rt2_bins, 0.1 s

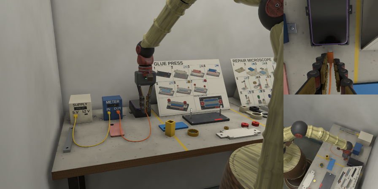R 618 184 902, -1 0 -100, -9 -100 0, 11. Camera -235 524 1235, 90 -34 -28, -35 -94 0

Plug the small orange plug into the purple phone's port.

0 129 127 128 128 128 128 255
